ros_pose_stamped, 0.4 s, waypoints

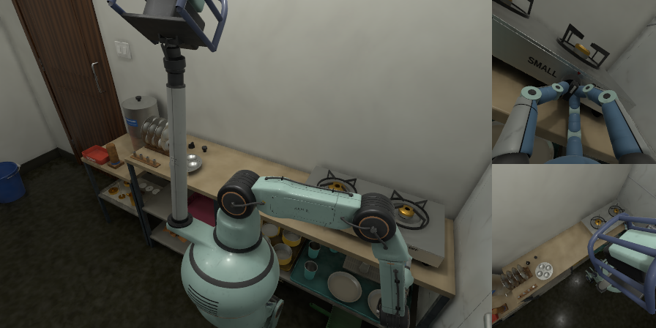R 252 -496 60, 100 7 0, 7 -100 4, 6, tips 0 -17 146, 5 6 144, -7 5 144. Base. Camera -596 -346 917, 70 41 -58, 51 -86 1
pose: {position: {x: 0.2523, y: -0.4963, z: 0.0599}, orientation: {x: -0.707, y: -0.039, z: -0.706, w: 0.012}}
gripper: {position: 0.0059}
thumb: {thumb_x: 0.0000, thumb_y: -0.0169, thumb_z: 0.1456}
index: {index_x: 0.0046, index_y: 0.0058, index_z: 0.1444}
middle: {middle_x: -0.0069, middle_y: 0.0052, middle_z: 0.1439}
base: {forward: 0.0000, left: 0.0000, turn_left: 0.000}

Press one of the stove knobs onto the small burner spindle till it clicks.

pose: {position: {x: 0.2481, y: -0.4969, z: 0.0599}, orientation: {x: -0.707, y: -0.036, z: -0.706, w: 0.009}}
gripper: {position: 0.0000}
thumb: {thumb_x: 0.0000, thumb_y: -0.0006, thumb_z: 0.1387}
index: {index_x: -0.0099, index_y: -0.0061, index_z: 0.1337}
middle: {middle_x: 0.0070, middle_y: -0.0038, middle_z: 0.1344}
base: {forward: 0.0003, left: 0.0000, turn_left: 0.001}
